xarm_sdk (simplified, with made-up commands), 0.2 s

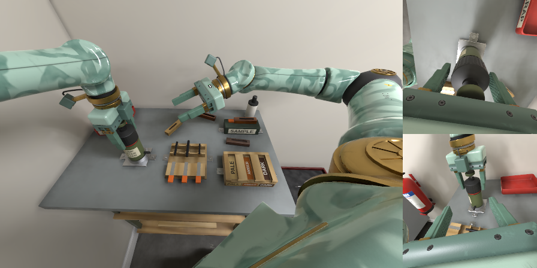R 479 -207 181, 29 91 -31, 95 -30 -1, 73. L 540 -48 118, -1 0 -100, 75 -66 0, 73. Base. Head -37 47. Camera 161 -48 448, 55 -41 -73, -60 -80 0
right.set_servo_cartesian([479.5, -206.6, 181.3, -178.6, -71.8, 71.1])
right.set_gripper_position(564)
left.set_servo_cartesian([539.6, -47.8, 117.7, -179.9, 0.4, 48.6])
left.set_gripper_position(566)
base.move(0.0, 0.0, 0.0)
head.move(-36.9, 46.9)

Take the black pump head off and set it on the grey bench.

right.set_servo_cartesian([479.4, -206.7, 181.1, -178.6, -71.8, 71.1])
left.set_servo_cartesian([539.5, -47.5, 117.1, -179.4, 0.4, 42.1])
base.move(-0.1, 0.0, 0.0)
